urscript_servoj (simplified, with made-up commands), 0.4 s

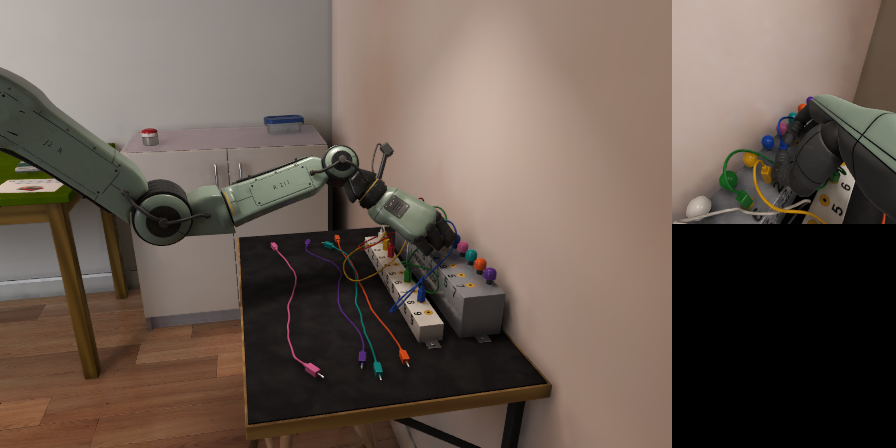R joints -6 38 67 -34 -62 97, 894 0 98, 63 19 -75, 31 -95 2, 0, tips 24 41 129, 25 67 130, 8 54 76, -14 52 67. Torso joints 538. Base. Camera 443 -872 529, 24 90 -38, 97 -25 0
servoj([-0.1113, 0.6651, 1.1670, -0.5948, -1.0819, 1.6851])
rq_move(255)
set_thumb([0.024, 0.041, 0.129])
set_index([0.025, 0.067, 0.130])
set_middle([0.008, 0.054, 0.076])
set_ring([-0.014, 0.052, 0.067])
set_torso([0.538])
set_base([0.000, 0.000, 0.0000])

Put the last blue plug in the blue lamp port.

servoj([-0.1112, 0.6648, 1.1545, -0.5972, -1.0730, 1.6927])
set_thumb([0.025, 0.064, 0.116])
set_index([0.029, 0.047, 0.117])
